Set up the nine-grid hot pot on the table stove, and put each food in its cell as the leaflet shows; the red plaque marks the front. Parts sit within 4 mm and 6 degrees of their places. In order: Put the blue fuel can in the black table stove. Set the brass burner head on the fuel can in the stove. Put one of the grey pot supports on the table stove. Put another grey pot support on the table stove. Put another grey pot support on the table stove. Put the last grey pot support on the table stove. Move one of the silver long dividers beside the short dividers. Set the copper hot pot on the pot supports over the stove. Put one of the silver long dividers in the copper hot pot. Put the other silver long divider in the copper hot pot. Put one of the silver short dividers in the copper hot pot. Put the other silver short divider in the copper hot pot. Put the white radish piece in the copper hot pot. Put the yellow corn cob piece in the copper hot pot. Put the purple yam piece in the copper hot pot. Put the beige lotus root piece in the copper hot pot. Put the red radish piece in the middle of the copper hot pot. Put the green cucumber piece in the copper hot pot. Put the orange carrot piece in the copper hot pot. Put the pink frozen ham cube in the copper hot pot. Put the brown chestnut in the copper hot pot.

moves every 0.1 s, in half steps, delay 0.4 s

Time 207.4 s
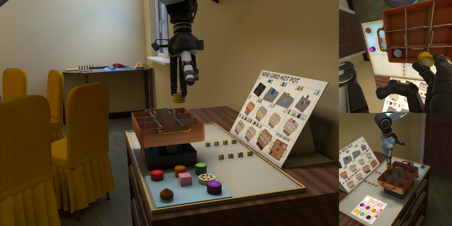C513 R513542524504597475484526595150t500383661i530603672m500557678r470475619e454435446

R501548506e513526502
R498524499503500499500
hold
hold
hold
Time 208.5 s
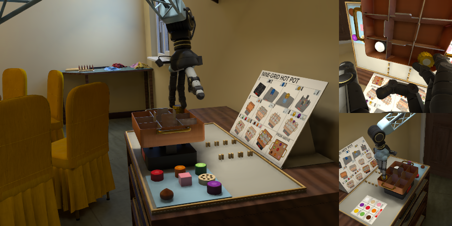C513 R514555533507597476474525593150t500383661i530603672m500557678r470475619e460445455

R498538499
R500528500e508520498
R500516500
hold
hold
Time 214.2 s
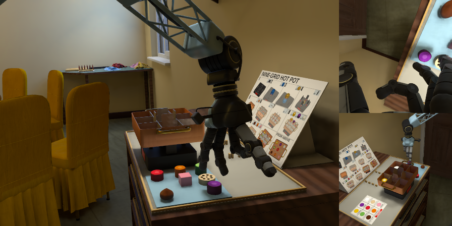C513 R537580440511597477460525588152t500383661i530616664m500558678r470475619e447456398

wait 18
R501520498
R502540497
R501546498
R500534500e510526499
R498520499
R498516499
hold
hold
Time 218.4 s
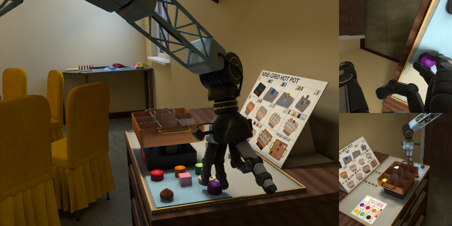C513 R537590439510597478459524588152t500383661i530608670m500559678r470475619e449462398

R497412508e480450501
R497400519e478444507
R492400533499502502500e482444517
R488410554499504502500e490450527
R483422573499504502500e497456537
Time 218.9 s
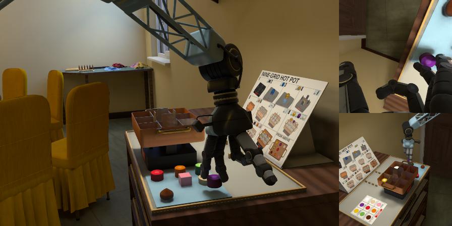C513 R537578440511597478460525588152t500383661i530608670m500560678r470475619e446455398

R479442587499504502500e505464544
R478458596500506500500e513472549
R476472602500506500500e518480553
R477478604500506500500e520486556
R474482605e522490558
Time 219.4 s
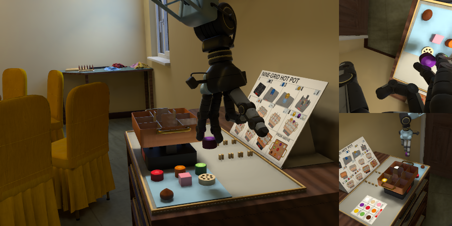C513 R533556455510597477462525589152t500383661i530608670m500560678r470475619e444442405

R474482605502504501500e521492559
R474482605502506501500e522494562
R474484605e523498563
R476488606500504500500e524500566
R476496602500506500500e524506566
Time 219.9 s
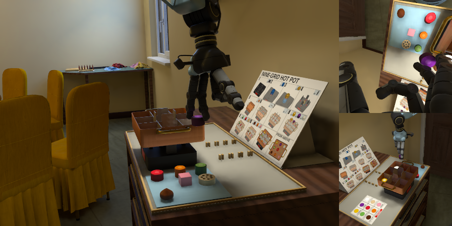C513 R527550481509597476466526590152t500383661i530608670m500560678r470475619e449438419

R480512589e524514561
R484528571502504501500e523520549
R491538539e519522529
R496536514e514520512
R497522501e507512500
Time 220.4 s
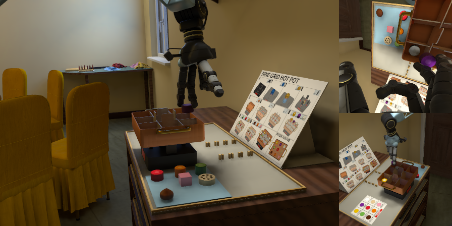C513 R521549507508597476470526592152t500383661i530608670m500560678r470475619e454438436

hold
hold
hold
hold
R504514501500496500500
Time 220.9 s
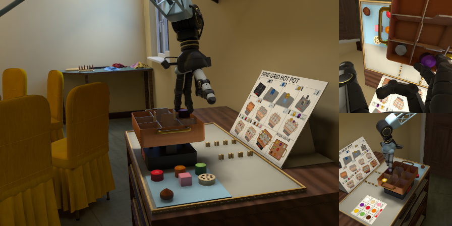C513 R519556512507597476471525592152t500383661i530608670m500560678r470475619e457442440

R506530502500494500500
R504546501500494500500
R500548500e515528503
R499542502e513526502
R499532502e511522502
R500516500
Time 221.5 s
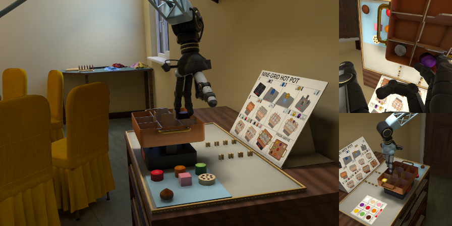C513 R520560512508597476469525592152t500383661i530608670m500560678r470475619e459445441

hold
hold
R500500500
hold
hold
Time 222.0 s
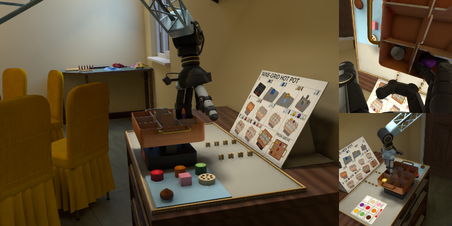C513 R520568512508597476468525591152t500383661i530608670m500560678r470475619e461449441

Ri500504497m500494500
Ri500506496m500491500
Ri500508495m500489500
Ri500503498m500497500
Ri500498501m500503500
Rm500506500
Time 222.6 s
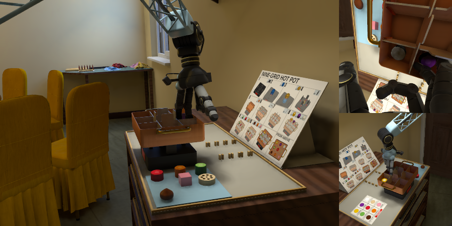C513 R520568512508597476468525591150t500383661i530611668m500556678r470475619e461449441

Ri500498501m500504500
hold
hold
R500486500
R500470500
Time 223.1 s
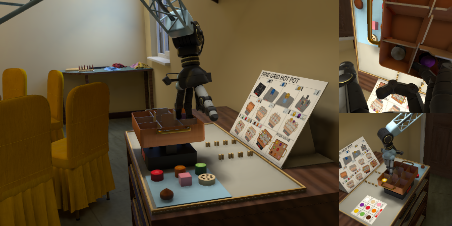C513 R520568512508597476468525591150t500383661i530612667m500556678r470475619e461449441

R500452500
R499442502
R500436500e484470495
R498436496500504500500e484472492
R495444475499516502500e481472485
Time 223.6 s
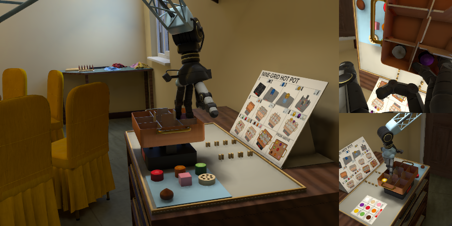C513 R520563512508597477468525591150t500383661i530611667m500556678r470475619e459446440

R490454453499532502500e475468476
R486472431500546500500e475472465
R483490420500554500500e477478459
R484502415500558500500e480486458
R483508417499558502500
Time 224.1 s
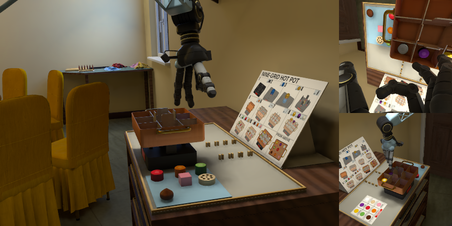C513 R519547506505597475482525595150t500383661i530611667m500556678r470475619e454437437

R483512417501556503500
R483514417502556501500
R481518416500556500500e477494454
R481526416500556500500e480500454
R483542417500556500500e485508454
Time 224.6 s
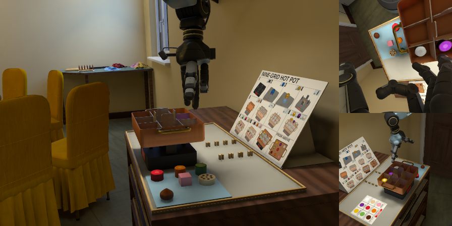C513 R514548487494597476526525593150t500383661i530611667m500556678r470475619e448433426

R483558420500552500500e491516456
R486576434500544500500e503530463
R488588449502534501500e513540470
R493594471500522500500e521548483
R497592483500510500500
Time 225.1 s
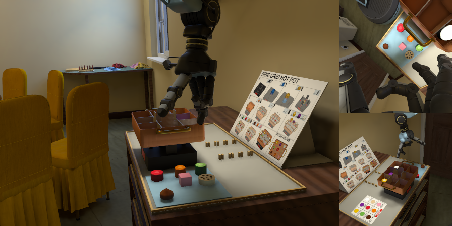C513 R509559464483597483570524567150t500383661i530611667m500556678r470475619e443433414

R499574494500504500500
R498550499
R499524502
R499508502
hold
